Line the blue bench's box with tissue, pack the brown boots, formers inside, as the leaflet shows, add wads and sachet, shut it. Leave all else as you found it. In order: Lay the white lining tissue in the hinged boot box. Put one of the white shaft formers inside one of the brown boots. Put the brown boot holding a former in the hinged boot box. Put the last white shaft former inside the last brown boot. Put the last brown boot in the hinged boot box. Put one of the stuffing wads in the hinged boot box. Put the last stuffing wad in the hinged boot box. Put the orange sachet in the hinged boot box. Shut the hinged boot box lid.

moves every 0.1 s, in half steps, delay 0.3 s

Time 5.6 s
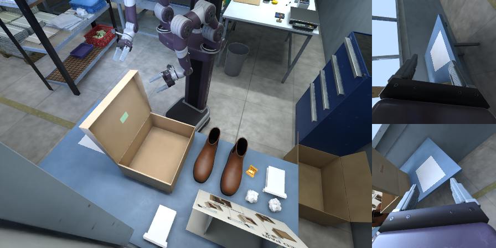C554 R400674493464553423432541561079e436576547 L455696460412537470540592496079e500608470

R495528485491508486500 L484522497454512469500
R495526487491508486500 L484520497454510469500
R495528487489508485500 L484520497452510469500
R495528487489508483500 L482518496454512469500
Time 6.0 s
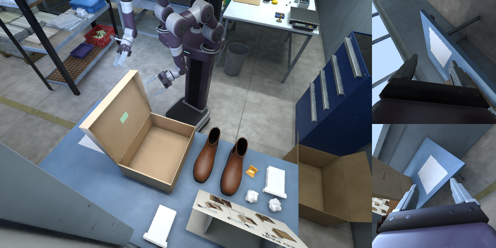C554 R398682489466551421443555561079e429584542 L450702459419544462558569457079e493609478

R495528487489508483500 L480518496454512467500
R497530487489508485500 L480518496454510467500
R497530487489508485500 L480514498454510467500
R497532487489510483500 L480514500454510465500
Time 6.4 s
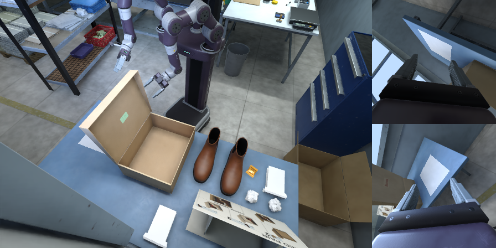C554 R396688485467549419454567559079e424592538 L446707458426547452566534432079e487611485

R497532487489510483500 L477514501457510464500
R497532487489508483500 L477512501457510464500
R497532487487508485500 L477510501457510464500
R497532487487510485500 L477510503459510462500
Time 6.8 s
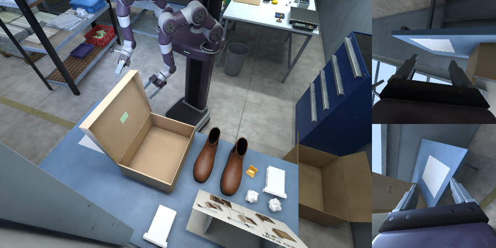C554 R395696482467546418467576556079e421601535 L440711458434547441563491423079e481615493

R497532487487510483500 L476508505460508460500
R497532487487508483500 L478508505460508460500
R497532487485508484500 L478510505460508460500
R497532487485510484500 L481510502460506458500
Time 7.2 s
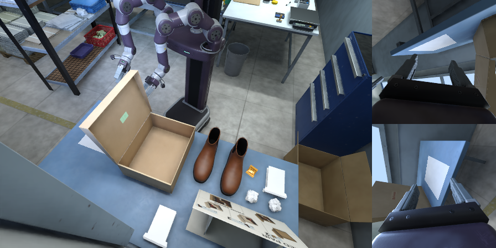C554 R394704479467542415481585549079e418610532 L435713458443545431549451428079e476620501

R497534487487510483500 L484510500462506457500
R497532487487510483500 L486512499464504457500
R499532487485508482500 L488512497464504457500
R499530487487508485500 L493512496466502458500
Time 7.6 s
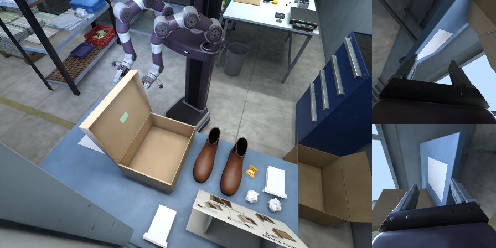C554 R392710476466537413494591541079e416619530 L430716459451540422527422443079e473625506

R500526490488508487500 L497510495472502461500
R502516492492504492500 L501506496481500473500
R503508497495502495500 L502502498491500486500
hold
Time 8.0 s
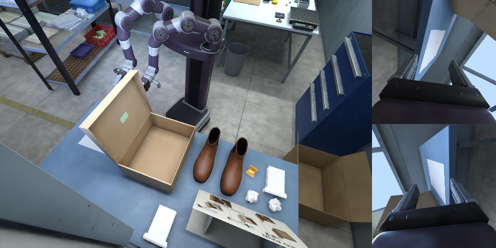C554 R391718473465532412509595531079e416631527 L427719458463532413495406467079e470635510

hold
R502498500 L502498500
hold
hold
hold
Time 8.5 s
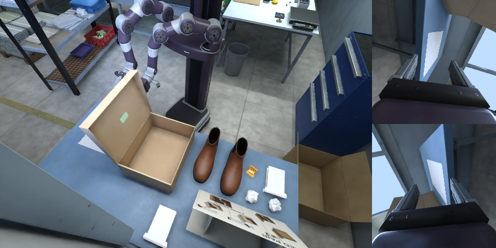C554 R391720472465531412512595528079e416633527 L427720458465531412488405471079e470637511

R504496501
L504496501
R504496501
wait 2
R502498500
R502504498500502500500 L502504498498502500500
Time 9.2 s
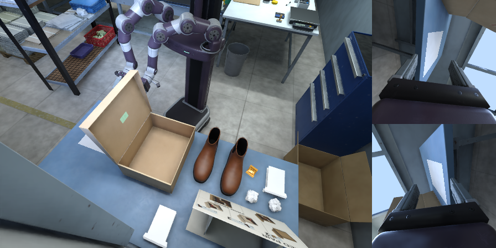C554 R391719472465531412512595528079e416633527 L427719458465531412489405471079e470636511

R503514495500506500500 L503514495498506500500
R503534484500514502500 L507532487500514500500
R504560474502524502500 L509554477500522500500
R505574466502528500500 L509568469500528500500
R504574462502528500500 L510570465502528500500
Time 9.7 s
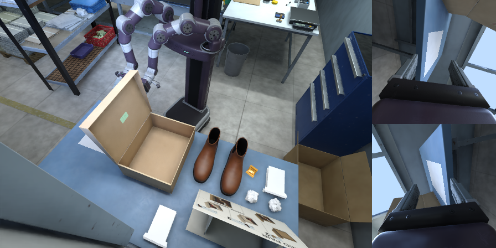C554 R391722471462531413513595528079e418637524 L427722457462530413487405472079e470640509

R497558456500522500500 L501556457502522502500
R489538446500514500500 L489536446500514500500
R482522441502506500497 L480520440500506500497
R480512440502502500496 L478514440
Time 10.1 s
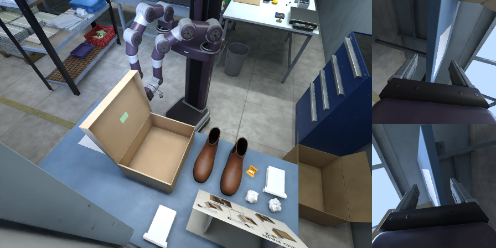C554 R391738463446531422517595526079e429653515 L428736449447531421482405475079e475653498

R481508449 L481510449
R485506458500500500497 L487506458502502500497
R490504469 L490504469
R493502476500500500497 L493504476500500500497
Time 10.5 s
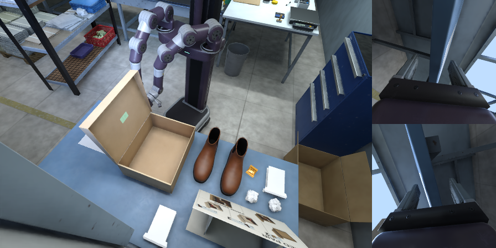C554 R387743452443531424518595525075e432659513 L424741438444530423482405476076e478658491

R495504485 L495506485
R499504494500500500497 L497506493500500500497
R502504498
R502508500502500498497 L502502500500500500497
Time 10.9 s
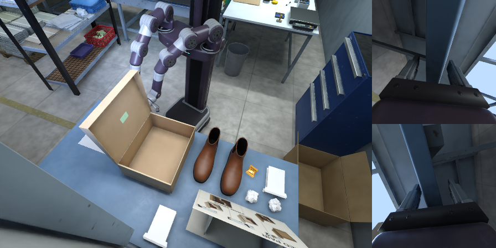C554 R384744444443531424518595525069e434664513 L422743430443531424481405476070e480662486

hold
L502506500500500498497
hold
hold
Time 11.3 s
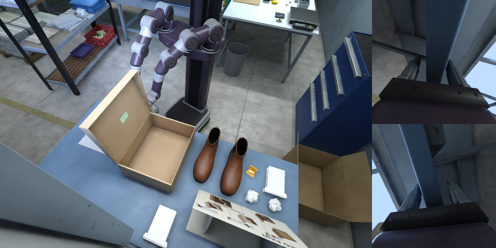C554 R384744443442529424518596524065e434666513 L421743429443530423482405476065e481664486

hold
hold
hold
hold
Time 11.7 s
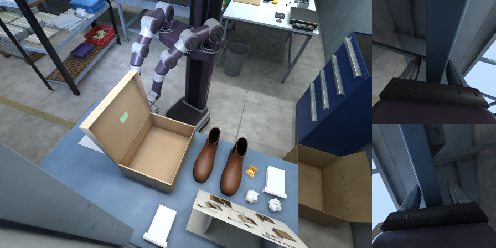C554 R384744443442529424517596523065e434666513 L421743429443529423483404477063e481664486

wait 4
R505504507502500498500 L505502507502500498500
R507498516502500500500 L509496514500500498500
R512496529 L512494527500500498497
R518496541502500498497 L516494538500500498496
R519494545500500498496 L519494545
R519496545502500498500 L519494543502500500497
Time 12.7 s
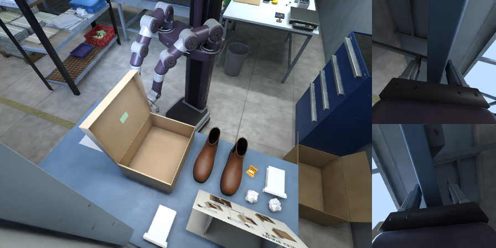C554 R384744445442529424517596524064e434665513 L422743431443529423482404477062e480663487

R514496538502500498497 L515494534502500500500
R510496529 L510496527500500500497
R506496518500500500497 L507498516500500500500
R505494507 L503496507500500500497
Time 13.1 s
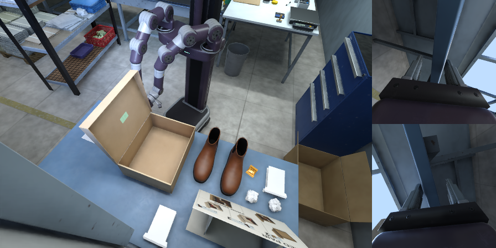C554 R388743454443531424518595525057e433660513 L426742440443530424482405476055e478659491

R503496505500500500497 L501496504
R503496503 L503496505500500500497
R503496503500500500497 L503496503
R503494503 L503496503500500500497
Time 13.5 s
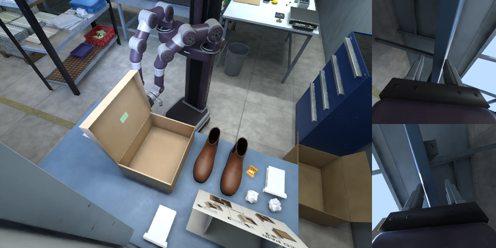C554 R389743457443531424518595525051e432658514 L426741443443530424482405476049e477658494

R503496505500500500497
L502496502500500500497
R502496502500500500497 L502496502
L502498500500500500497
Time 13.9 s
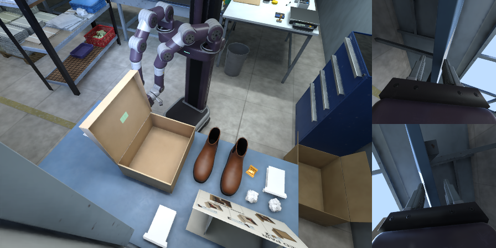C554 R389742458443531424518595525046e432657514 L427741444443530424482405476044e477657494

R502498502500500500497 L502498500
L502498500500500500497
R502502502502500500497
L502498500500500500497
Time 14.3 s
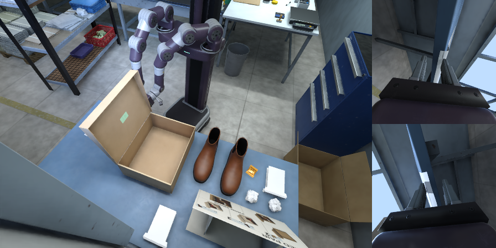C554 R389741458443530424518595524040e432657514 L427740444443530424481405476038e477657494

hold
L500498500500500500497
hold
L502498500500500500497
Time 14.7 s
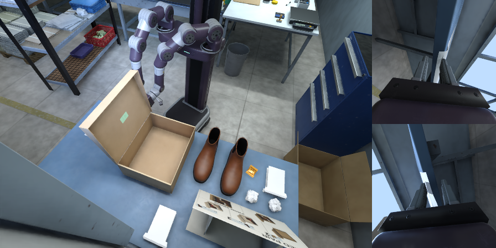C554 R389741458443530424517595524038e432656514 L427740444443531424481405476032e477657494

hold
R502502502
R502496502 L500488502
R502488502500500498488 L499478504502500500495
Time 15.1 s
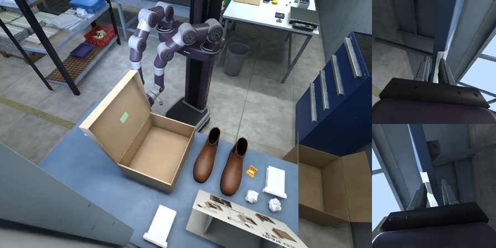C554 R389741458443530424517595524038e432657514 L427740444443531424481405476026e476656494

R502484502 L501480504
R502486502500500500488 L502488502500500502495
R502490502 L502492500
R502492502500500500493 L502492502500500500495
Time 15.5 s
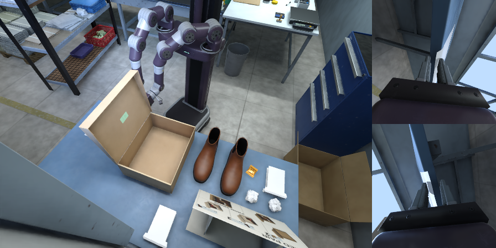C554 R389739458443530424518595524026e431655514 L426738445443531424481405475021e476654494

R502490502 L502492502
R502490502500500500496 L503492505500500500496
R503490505 L505494505
R503490507500500502493 L503494505500500500495
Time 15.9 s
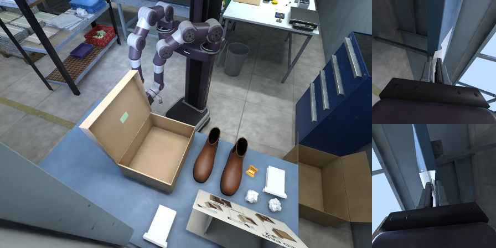C554 R389738459443531424519595525013e431653514 L427736445443531424481405475011e475652494

R503492507 L503492505
R503492505 L503492505
R503494503
L502498502
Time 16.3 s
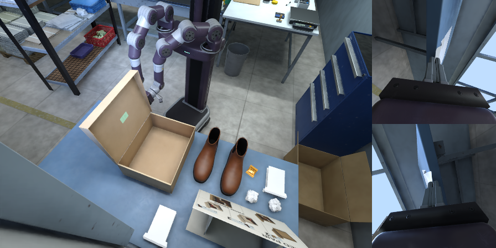C554 R390736460443531424518595525002e431651514 L427735446443531424481405475002e475651495

hold
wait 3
R503490503502500500500 L504492501
R503480505 L503482505502500500500
R506460510504500499500 L504462509504500501500
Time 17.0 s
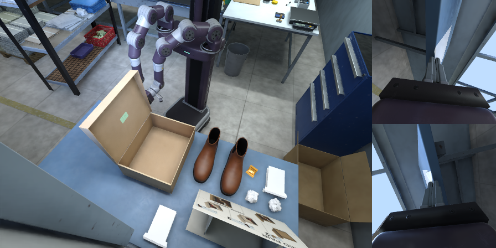C554 R390736460443530424518595525002e430650514 L427734446443531424481405475002e475650495

R509442514506500499500 L505442513506498501500
R511426517508500500500 L507428516508498500500
R511418517508500500500 L506422518508498500500
R511414517510500500500 L506418518510498502500
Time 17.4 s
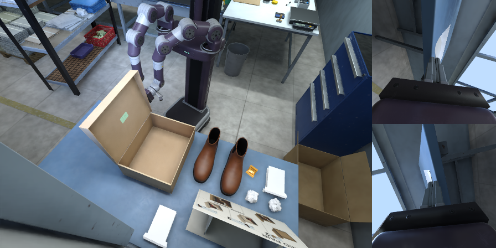C554 R391730462443533425519594527002e430640513 L427729448443533425481406473002e474640496

R510414519510498500500 L506416518510500500500
R509408516510498500500 L507412516511500498500
R507402516511500498500 L507406516511498498500
R507396514511500496500 L507398514511498496500
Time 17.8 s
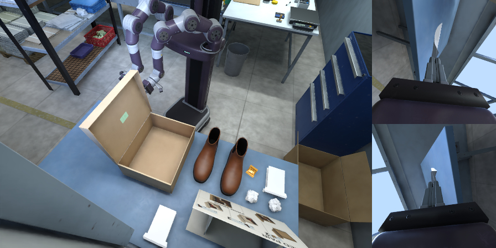C554 R393712466443539427519592534002e431619515 L429712452443538427482408466002e475620498

R509394514513500497500 L507394514511498496500
R509394514513502495500 L508394512511500494500
R511398515511504494500 L508398512511502494500
R524408520511510496500 L513408513511510494500
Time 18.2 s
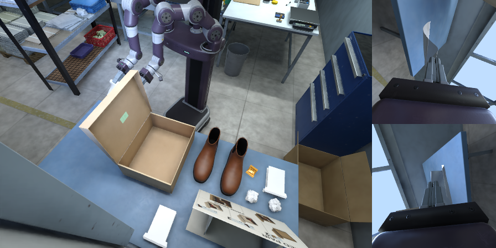C554 R394691470445545430520589541002e436594523 L430691455444545430480411459002e482596501

R539420529509518496500 L519420515509518496500
R553430536507528495500 L526430514505526497500
R563438540505534495500 L531440517505532497500
R568444544503536497500 L533444518505536495500
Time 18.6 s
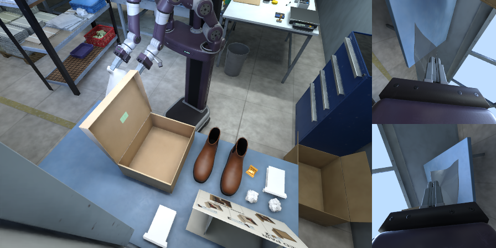C554 R397673473444552436525585547002e445578532 L432673458443552436475415453002e493580503

R569446548505538497500 L533444518505538495500
R569446548505538495500 L533446518503538495500
R569448550505538495500 L535444520503536497500
R569448550505538495500 L535444520505536497500
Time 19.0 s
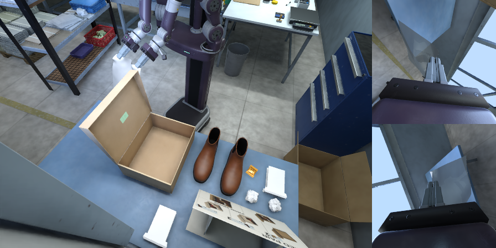C554 R412657483431556454539582541002e464563543 L439657462431556455461418459002e514565502

R571448548503538495500 L535444520503538495500
R571448548503538495500 L535446518503538495500
R571448548505538495500 L535446518503536497500
R571448548505538495500 L536448520505536495500
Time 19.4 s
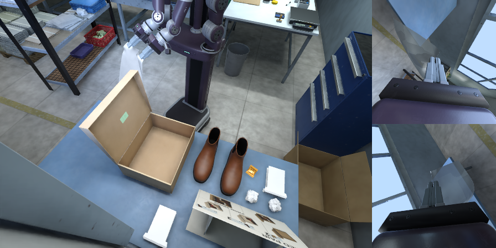C554 R427645493423559476552580530002e472557552 L446645466423559476449420469002e530558504

R573448551505538495500 L538448521505538495500
R568452546505536495500 L535452518503534495500
R559456540505532497500 L531458515503530495500
R539470527502522498500 L522472511503522497500
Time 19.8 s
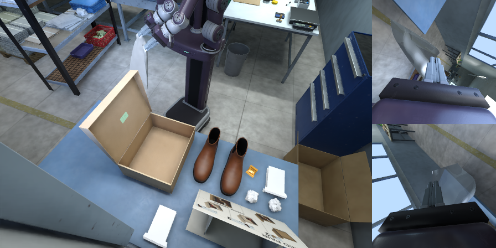C554 R443634503422562498561578517002e476555557 L454633470421561499440422483002e539554507

R521484515502514498500 L511486506502512498500
L502494502
hold
hold
